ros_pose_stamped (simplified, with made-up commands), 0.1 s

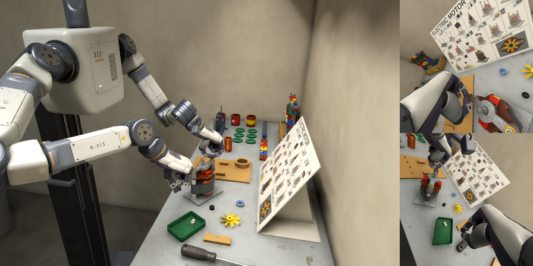R 441 -202 178, -2 -1 -100, 86 50 -2, 0, tips 13 38 123, 19 48 125, 7 44 68, -10 41 61, -21 40 55. L 489 68 141, -3 6 -100, -89 -46 0, 0, tips 17 -39 106, 19 -52 108, 6 -43 73, -10 -40 66, -21 -39 59. Base. Camera 668 -846 644, -22 89 -39, 97 24 -1
right_pose: {position: {x: 0.4413, y: -0.2019, z: 0.1779}, orientation: {x: -0.498, y: -0.867, z: 0.010, w: 0.005}}
right_gripper: {position: 0.0000}
right_thumb: {thumb_x: 0.0126, thumb_y: 0.0382, thumb_z: 0.1232}
right_index: {index_x: 0.0191, index_y: 0.0481, index_z: 0.1247}
right_middle: {middle_x: 0.0065, middle_y: 0.0437, middle_z: 0.0684}
right_ring: {ring_x: -0.0099, ring_y: 0.0410, ring_z: 0.0605}
right_little: {little_x: -0.0211, little_y: 0.0397, little_z: 0.0547}
left_pose: {position: {x: 0.4886, y: 0.0678, z: 0.1413}, orientation: {x: -0.855, y: 0.518, z: 0.030, w: 0.016}}
left_gripper: {position: 0.0000}
left_thumb: {thumb_x: 0.0173, thumb_y: -0.0393, thumb_z: 0.1064}
left_index: {index_x: 0.0193, index_y: -0.0523, index_z: 0.1081}
left_middle: {middle_x: 0.0060, middle_y: -0.0431, middle_z: 0.0734}
left_ring: {ring_x: -0.0101, ring_y: -0.0398, ring_z: 0.0658}
left_little: {little_x: -0.0215, little_y: -0.0386, little_z: 0.0594}
base: {forward: 0.0000, left: 0.0000, turn_left: 0.000}

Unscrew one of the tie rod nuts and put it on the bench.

right_pose: {position: {x: 0.4413, y: -0.2018, z: 0.1780}, orientation: {x: -0.498, y: -0.867, z: 0.010, w: 0.005}}
right_thumb: {thumb_x: 0.0144, thumb_y: 0.0418, thumb_z: 0.1221}
right_index: {index_x: 0.0192, index_y: 0.0510, index_z: 0.1247}
right_middle: {middle_x: 0.0065, middle_y: 0.0437, middle_z: 0.0683}
right_ring: {ring_x: -0.0101, ring_y: 0.0413, ring_z: 0.0610}
right_little: {little_x: -0.0206, little_y: 0.0397, little_z: 0.0545}
left_pose: {position: {x: 0.4896, y: 0.0684, z: 0.1383}, orientation: {x: -0.814, y: 0.579, z: 0.028, w: 0.018}}
left_gripper: {position: 0.0023}
left_thumb: {thumb_x: 0.0173, thumb_y: -0.0333, thumb_z: 0.1064}
left_index: {index_x: 0.0183, index_y: -0.0603, index_z: 0.1081}
left_middle: {middle_x: 0.0057, middle_y: -0.0433, middle_z: 0.0739}
left_ring: {ring_x: -0.0102, ring_y: -0.0397, ring_z: 0.0666}
left_little: {little_x: -0.0210, little_y: -0.0386, little_z: 0.0596}
